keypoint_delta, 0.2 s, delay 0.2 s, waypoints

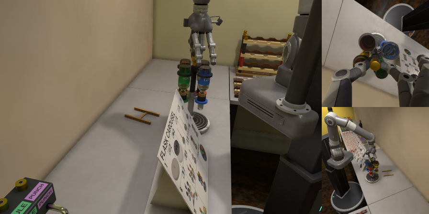R 161 308 1066, 0 100 0, 23 0 -97, 24, tips 0 -25 175, 30 114 165, 0 22 178, -30 114 165. Base. Camera 660, 2 47 88, 100 -3 0

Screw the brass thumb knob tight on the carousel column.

R500499500517501485484501513t500528488i500487508m500458478r500487508 B500500500
